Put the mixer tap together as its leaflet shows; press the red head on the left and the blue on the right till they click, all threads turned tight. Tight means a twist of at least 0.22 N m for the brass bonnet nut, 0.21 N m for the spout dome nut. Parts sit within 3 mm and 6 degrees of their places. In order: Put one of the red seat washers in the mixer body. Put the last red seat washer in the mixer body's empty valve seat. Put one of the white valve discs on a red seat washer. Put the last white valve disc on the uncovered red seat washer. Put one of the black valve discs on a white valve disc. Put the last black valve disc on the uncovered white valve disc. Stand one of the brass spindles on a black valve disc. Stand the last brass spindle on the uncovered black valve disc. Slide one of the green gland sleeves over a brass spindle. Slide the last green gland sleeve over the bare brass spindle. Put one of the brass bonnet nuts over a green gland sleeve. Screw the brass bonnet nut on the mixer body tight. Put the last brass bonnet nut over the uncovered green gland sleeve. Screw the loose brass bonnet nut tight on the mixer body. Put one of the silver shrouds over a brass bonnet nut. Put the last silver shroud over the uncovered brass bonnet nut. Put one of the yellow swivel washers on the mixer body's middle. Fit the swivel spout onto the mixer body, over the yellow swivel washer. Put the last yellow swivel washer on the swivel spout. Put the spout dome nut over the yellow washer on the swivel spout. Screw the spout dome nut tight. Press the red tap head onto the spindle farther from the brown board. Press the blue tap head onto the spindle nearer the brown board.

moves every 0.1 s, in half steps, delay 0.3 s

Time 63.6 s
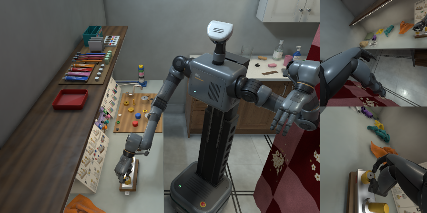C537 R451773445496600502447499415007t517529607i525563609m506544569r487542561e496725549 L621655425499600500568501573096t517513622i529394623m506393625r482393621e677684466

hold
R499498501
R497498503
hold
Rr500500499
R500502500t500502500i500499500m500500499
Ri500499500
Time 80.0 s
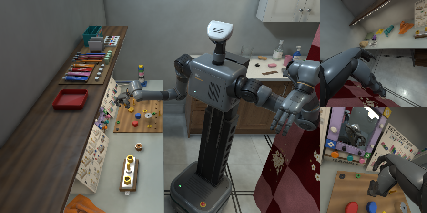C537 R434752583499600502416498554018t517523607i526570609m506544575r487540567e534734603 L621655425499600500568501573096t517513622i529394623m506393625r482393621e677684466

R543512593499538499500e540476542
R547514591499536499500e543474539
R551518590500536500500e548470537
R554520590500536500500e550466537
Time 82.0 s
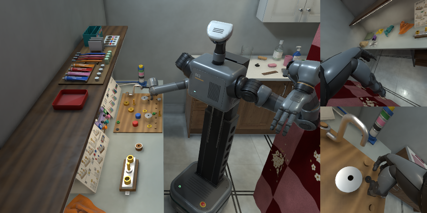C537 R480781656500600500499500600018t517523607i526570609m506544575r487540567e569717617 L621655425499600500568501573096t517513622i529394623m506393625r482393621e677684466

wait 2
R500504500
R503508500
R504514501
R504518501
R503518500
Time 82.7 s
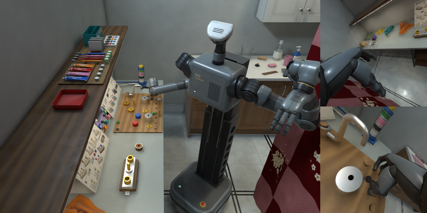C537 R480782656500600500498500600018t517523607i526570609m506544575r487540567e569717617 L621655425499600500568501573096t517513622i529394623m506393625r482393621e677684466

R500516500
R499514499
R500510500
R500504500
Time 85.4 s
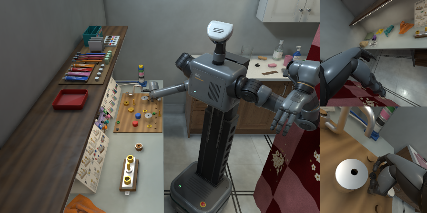C537 R481790656500600500499500600012t518526606i526566607m506544571r487540563e568719615 L621655425499600500568501573096t517513622i529394623m506393625r482393621e677684466

Rt500502500i500498500m500500497r500501498
Rt500502500i500498500
R500496500t500502500i500498500m500501498r500501499
R500486500t500502500r500501499
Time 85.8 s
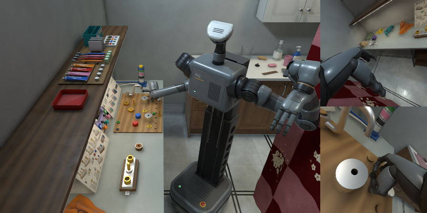C537 R481790656500600500498500600010t518528606i526564607m506544568r487540560e568719615 L621655425499600500568501573096t517513622i529394623m506393625r482393621e677684466

R497470497t500503500i500497500
R494454491500498500500e508488509
R488444476500494500500i500497499e506486511
R472440454500486500500t501503499e501492510
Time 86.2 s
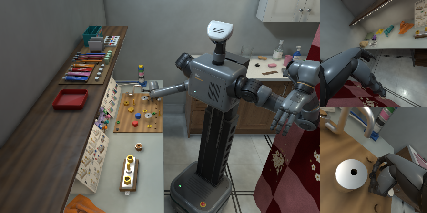C537 R481788656501600500498500600008t518529607i525563608m506545565r487542558e568719616 L621655425499600500568501573096t517513622i529394623m506393625r482393621e677684466

R460444436500482500500e491500508
R454450424500478500500i500497499e483506508
R450456417500476500500t500504499e476510507
R450464412499474501500e466502522
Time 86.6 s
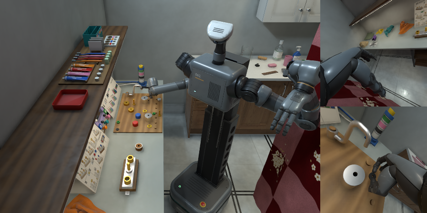C537 R478777650500600500493500600008t517529607i525563608m506545565r487542558e569717617 L621655426499600500568501573096t517513622i529394623m506393625r482393621e677684466

R450468409497474500500e456494535
R452472410499472499500e453510515
R450476409500472500500
R453478406500472500500
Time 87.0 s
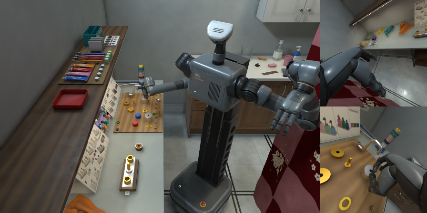C537 R466767630500600500473500596008t517530608i525563609m506545565r487542558e561717622 L621655425499600500568501573096t517513622i529394623m506393625r482393621e677684466

R455480405500472500500
R455482405499470501500e439518495
R456482403497470500500e436516495
R459484403499470499500e434516489
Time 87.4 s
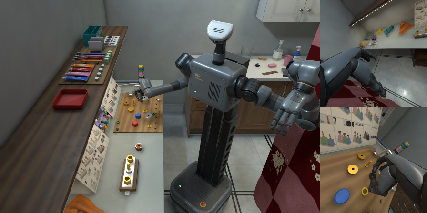C537 R456761610500600500454500589008t517530608i525563609m506545565r487542558e550723621 L621655425499600500568501573096t517513622i529394623m506393625r482393621e677684466

R460486402500468500500e434516484
R462488400499468501500e435516479
R463488399499468501500e435514476
R466488399500468500500e435510474
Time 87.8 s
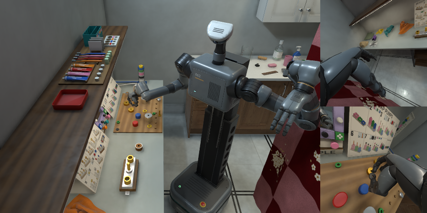C537 R447758589500600500435500576008t517530608i525563609m506545565r487542558e536726618 L621655426499600500568501573096t517513622i529394623m506393625r482393621e677684466

R469490399499466499500e437508469
R470492398497466500500e441506468
R473492398499466501500
R477492396499464501500
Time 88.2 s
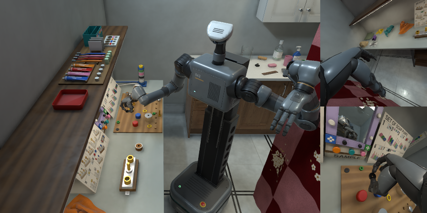C537 R439755567500600501419500558008t517530608i525563609m506545565r487542558e521729612 L621655425499600500568501573096t517513622i529394623m506393625r482393621e677684466

R482494395497464500500
R484496395499464499500
R486496397500462500500
R490496398499462501500e455492463
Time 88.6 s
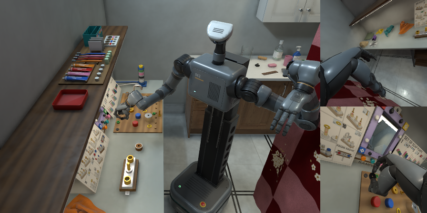C537 R434754544500600500406500535008t517530608i525563609m506545565r487542558e509730603 L621655425499600500568501573096t517513622i529394623m506393625r482393621e677684466

R494498400499464501500
R499500401497464500500
R503502402497462500500
R507504404497462500500
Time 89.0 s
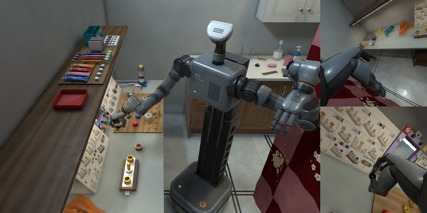C537 R432753522500600501400500508008t517530608i525563609m506545565r487542558e499728594 L621655425499600500568501573096t517513622i529394623m506393625r482393621e677684466

R510504407500464500500
R514506408500464500500
R517508408497464500500
R521508410497464500500
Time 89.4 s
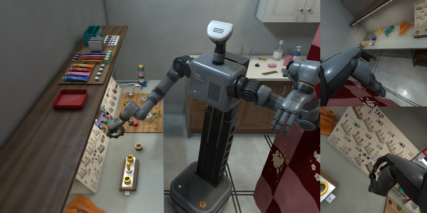C537 R432754500500600500402500480008t517530608i525563609m506545565r487542558e493727584 L621655425499600500568501573096t517513622i529394623m506393625r482393621e677684466

R525510411499462499500e479488459
R527512413500462500500
R528514414499464501500
R534518414497464500500
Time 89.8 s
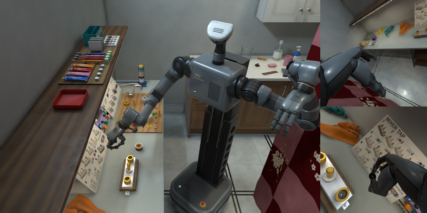C537 R436755481500600501411500455008t517530608i525563609m506545565r487542558e489725573 L621655425499600500568501573096t517513622i529394623m506393625r482393621e677684466

R538524416499464499500
R541528419499464499500
R539534426497466500500
R536540437497472500500
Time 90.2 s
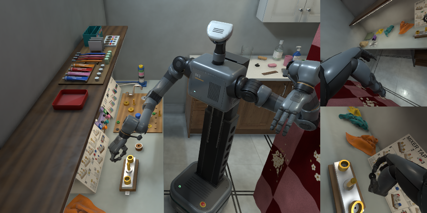C537 R443759462500600501427500432008t517530608i525563609m506545565r487542558e487722563 L621655425499600500568501573096t517513622i529394623m506393625r482393621e677684466

R526540455499480499500
R516536476499488499500
R507526490
hold
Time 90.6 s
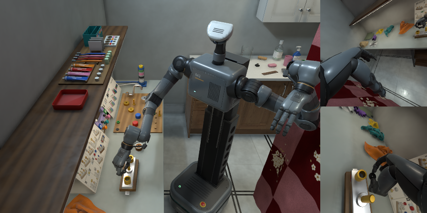C537 R451767447500600500444500417008t517530608i525563609m506545565r487542558e488721553 L621655425499600500568501573096t517513622i529394623m506393625r482393621e677684466

hold
hold
hold
Rt502504498i500496498
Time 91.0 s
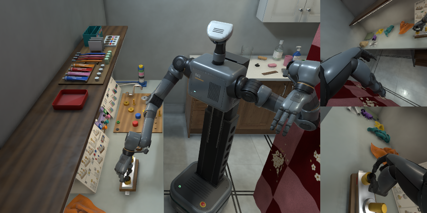C537 R452771445500600500447500415008t517530608i525563609m506545565r487542558e489721552 L621655425499600500568501573096t517513622i529394623m506393625r482393621e677684466

hold
hold
R503502500
R504506501
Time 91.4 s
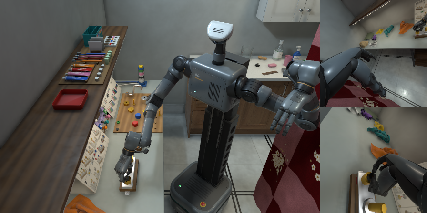C537 R452771445500600500447500415008t518530607i525563609m506545565r487542558e489721552 L621655425499600500568501573096t517513622i529394623m506393625r482393621e677684466

R504508501
R501508499
R500506500
R500506500
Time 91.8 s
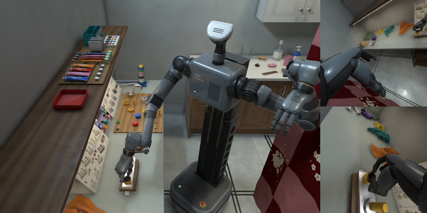C537 R453772445500600500447500415008t518529607i525563609m506545565r487542558e489721552 L621655425499600500568501573096t517513622i529394623m506393625r482393621e677684466

hold
hold
hold
hold
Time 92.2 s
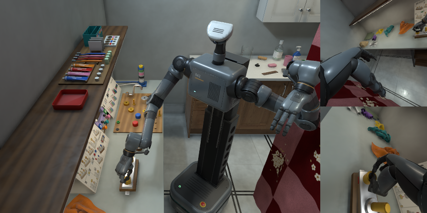C537 R453773445500600500447500415008t518529607i525563609m506545565r487542558e490721552 L621655425499600500568501573096t517513622i529394623m506393625r482393621e677684466

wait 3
Rt500502499i500498499
Rt501500500i500499500
Rt500499500i500501500
Rt500498500i500502500
Rt499497500i500503500
Ri500503500m500499504r500499504
Rm500499507r500498506
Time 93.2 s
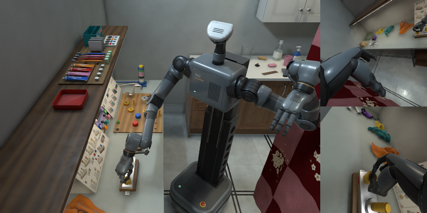C537 R453773445500600500447500415009t518529607i526564609m506545565r487542558e490721552 L621655425499600500568501573096t517513622i529394623m506393625r482393621e677684466

Rm500499507r500498506
Rt500499500m500500505r500499505
Rm500500503r500500503
Rm500500502
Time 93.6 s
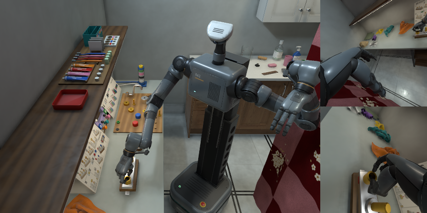C537 R453773445500600500447500415012t518526607i526567609m506544571r487540563e490721552 L621655425499600500568501573096t517513622i529394623m506393625r482393621e677684466

hold
Rm500500501
R500494500t500497500i501503500
R499482501
R497464511500504500500
R494448525500512500500r500500501
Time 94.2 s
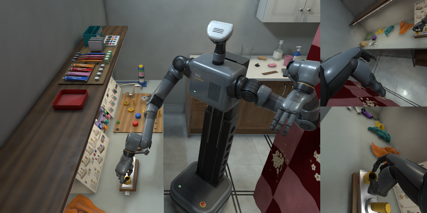C537 R453773445500600500447500415013t518526607i526567609m506544575r487540566e490721552 L621655425499600500568501573096t517513622i529394623m506393625r482393621e677684466

R488450545500522500500e492504535
R486462561500530500500e498510544
R484476569500536500500
R482486570501536499500
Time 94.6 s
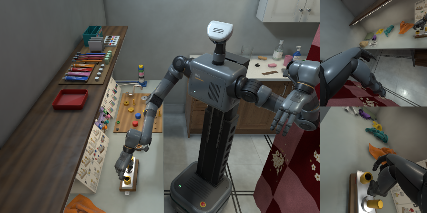C537 R452764448500600499442500419017t517523607i526570609m506544575r487540567e488722557 L621655425499600500568501573096t517513622i529394623m506393625r482393621e677684466

R481494569501536499500
R484500569501536499500
R484502569503536500500
R482504570501536501500
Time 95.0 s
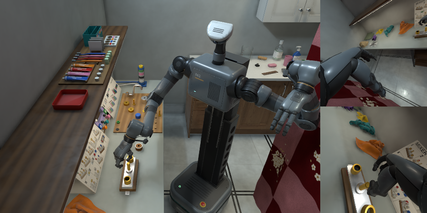C537 R449760461500600499425500434017t517523607i526570609m506544575r487540567e489724564 L621655426499600500568501573096t517513622i529394623m506393625r482393621e677684466

R482506570500536500500
R482508570501536499500
R484510569501536499500e514508531
R484510569500536500500
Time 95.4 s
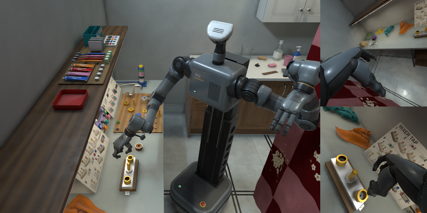C537 R444760478500600499409500459017t517523607i526570609m506544575r487540567e495729574 L621655425499600500568501573096t517513622i529394623m506393625r482393621e677684466

R482512570501536501500
R484512569503536500500
R484514569501536499500
R482514568500536500500
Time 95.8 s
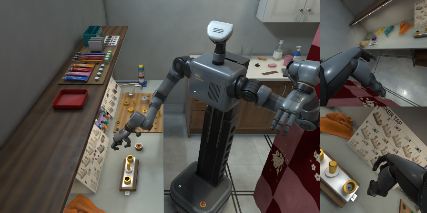C537 R440762493500600499401500485017t517523607i526570609m506544575r487540567e498731581 L621655425499600500568501573096t517513622i529394623m506393625r482393621e677684466

R482516568501534501500
R484516569501534499500
R482518570501536499500e512502519
R484518569500536500500
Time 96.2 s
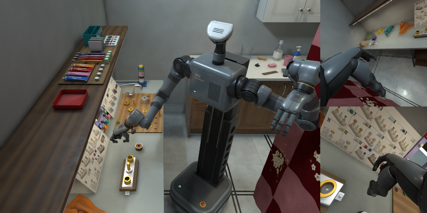C537 R437765508500600499401500512017t517523607i526570609m506544575r487540567e503732585 L621655425499600500568501573096t517513622i529394623m506393625r482393621e677684466

R484518569501536501500
R484518569503536500500
R482518568501536499500
R481520569500536500500
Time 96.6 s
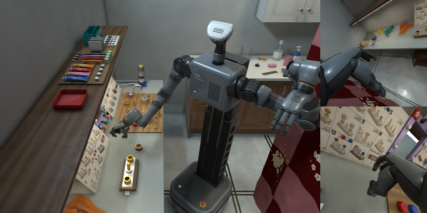C537 R433769523500600499407500538017t517523607i526570609m506544575r487540567e506733589 L621655425499600500568501573096t517513622i529394623m506393625r482393621e677684466

R482522570500536500500
R484520569500536500500e506498509
R484522569501534499500
R484522569503534500500
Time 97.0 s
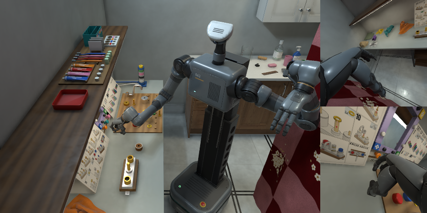C537 R429773538500600499421500562017t517523607i526570609m506544575r487540567e509734590 L621655425499600500568501573096t517513622i529394623m506393625r482393621e677684466

R485522562501532501500
R487520555500528500500
R490518544500522500500
R493512530500516500500
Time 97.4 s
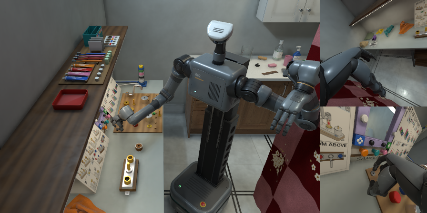C537 R425777553500600500440500580017t517523607i526570609m506544575r487540567e510734591 L621655425499600500568501573096t517513622i529394623m506393625r482393621e677684466

R496508515
R497504506501504501500
hold
R501498499
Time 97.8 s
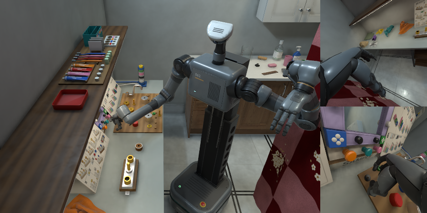C537 R423781561500600499452501588017t517523607i526570609m506544575r487540567e510734591 L621655425499600500568501573096t517513622i529394623m506393625r482393621e677684466

hold
hold
hold
hold
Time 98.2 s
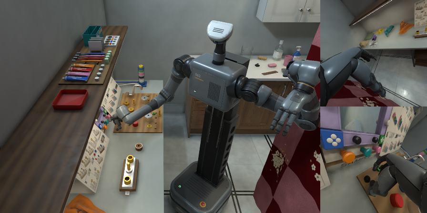C537 R423781562499600500453500588017t517523607i526570609m506544575r487540567e510734591 L621655425499600500568501573096t517513622i529394623m506393625r482393621e677684466

R500508500
R499514499
R499522499
R499528499
R500528500
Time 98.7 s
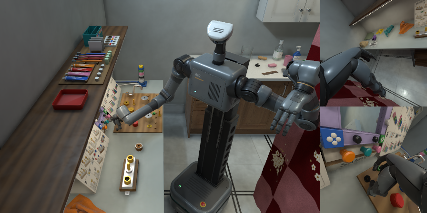C537 R423782562500600500453500588017t517523607i526570609m506544575r487540567e510734590 L621655425499600500568501573096t517513622i529394623m506393625r482393621e677684466

R500522500t500503500i500497500
R500516500t500502500i500498500r500500499
R500512500t500504499i500497499m500500497r500500497
Rt500499500i500499500m500501500r500500499
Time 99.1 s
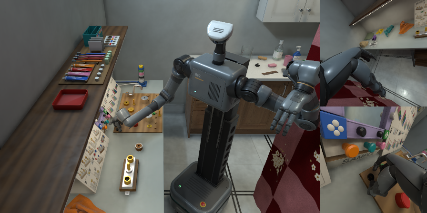C537 R423788562500600500453500588017t518523607i526569609m506544575r487540567e510734589 L621655425499600500568501573096t517513622i529394623m506393625r482393621e677684466

Rt500501500i500498500m500500499
Rt500502500i500497500m500500497r500501498
Ri500497499r500500497
Rt500503499i500497499m500500497r500500497
Ri500497499m500500497r500500497
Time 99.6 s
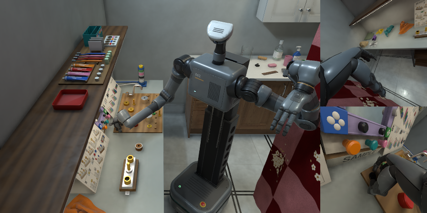C537 R423789562499600500453500588013t518525607i526566608m506544574r487540566e510734589 L621655425499600500568501573096t517513622i529394623m506393625r482393621e677684466

R500500500t500502500m500500497r500500497
Rt500502500m500500497
Rt500503500i500498500m500500497r500501498
R500498500i500497500r500501498
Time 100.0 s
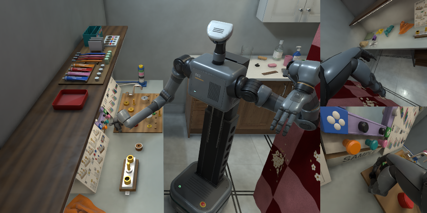C537 R423790562499600500453500588009t517528607i526564608m506544569r487541561e510734589 L621655425499600500568501573096t517513622i529394623m506393625r482393621e677684466

R500490500
R501482499500498500500t501503499r500501499e496498510
R503472492500492500500t501504499i500497499
R507464482501486499500t501503499
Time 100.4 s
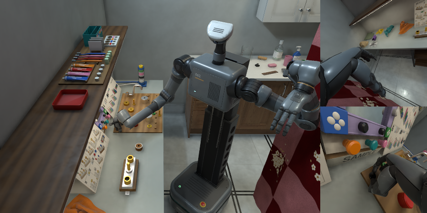C537 R423789562499600500453500588008t517529607i525563608m506544566r487541559e510734589 L621655425499600500568501573096t517513622i529394623m506393625r482393621e677684466

R512466469501478499500t501502499i500498499m500500501r500500501
R515474458500470500500m500500502r500499502
R518478452500466500500
R518480449500464500500m500500502r500499502
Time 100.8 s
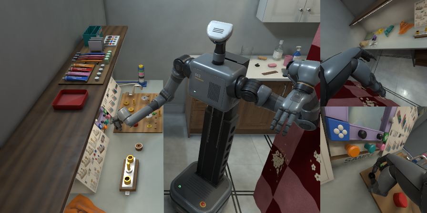C537 R424784560500600500448500586008t517529608i525563609m506544566r487542558e510734591 L621655426499600500568501573096t517513622i529394623m506393625r482393621e677684466

R519484448499464499500
R519488448499464499500
R518488449499464501500e497494514
R519488451499464501500e494494514
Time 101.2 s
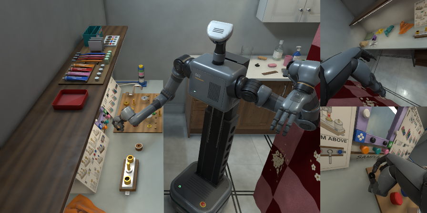C537 R427778550500600501429499571008t517529607i525563609m506544568r487541560e511734594 L621655425499600500568501573096t517513622i529394623m506393625r482393621e677684466

R520488449500464500500e494496511
R519490448500464500500e493496507
R518492449499464499500
R519492448499464499500
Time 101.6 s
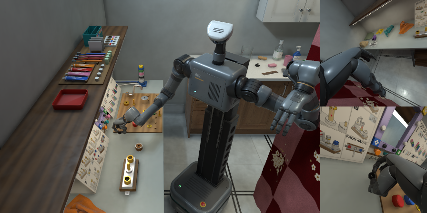C537 R431776538500600500413500549008t517529607i525563609m506544568r487541561e511733596 L621655425499600500568501573096t517513622i529394623m506393625r482393621e677684466

R519492448500464500500
R518492449499464501500
R518492449499464501500
R519492448499464499500
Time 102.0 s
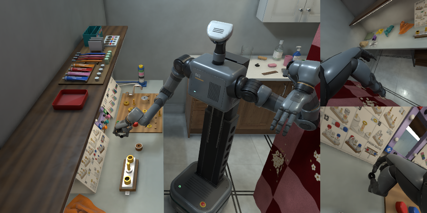C537 R436774526500600500402500520008t517529607i525563609m506544568r487541561e509732597 L621655425499600500568501573096t517513622i529394623m506393625r482393621e677684466

R519492448499464499500
R520494449500464500500e479490501
R518496449500464500500
R518496449500464500500
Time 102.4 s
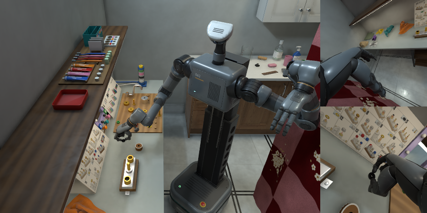C537 R440772515500600500400500493008t517529607i525563609m506544568r487541561e506731597 L621655425499600500568501573096t517513622i529394623m506393625r482393621e677684466

R520496449499464499500
R519494448497464500500
R519496448499464501500
R518498449500464500500
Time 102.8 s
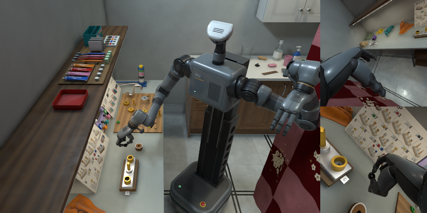C537 R445771503500600501406500467008t517529607i525563609m506544568r487541561e501729595 L621655425499600500568501573096t517513622i529394623m506393625r482393621e677684466

R519498451500464500500
R519498451499466499500
R515498458499470499500
R512500466500474500500
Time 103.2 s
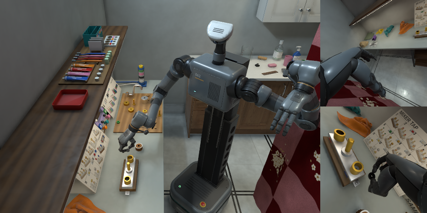C537 R448771494500600500416500445008t517529607i525563609m506544568r487541561e498728593 L621655425499600500568501573096t517513622i529394623m506393625r482393621e677684466

R510502476500482500500
R506502483500490500500
hold
R501500499497498500500
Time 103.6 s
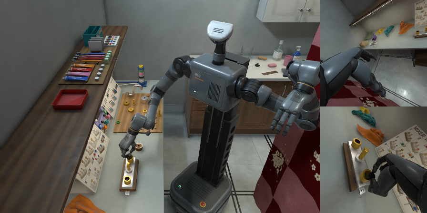C537 R452771484500600500432500426008t517529607i525563609m506544568r487541561e493726588 L621655425499600500568501573096t517513622i529394623m506393625r482393621e677684466

hold
R499500501500500500500
hold
R500500500
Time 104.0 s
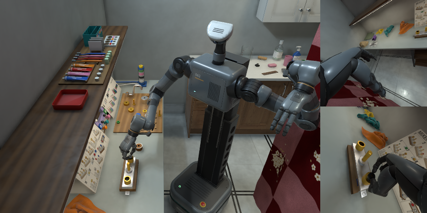C537 R453771482500600500435500424008t517529607i525563609m506544568r487541561e492726588 L621655425499600500568501573096t517513622i529394623m506393625r482393621e677684466

hold
hold
R499502501
R499506501
R499508501
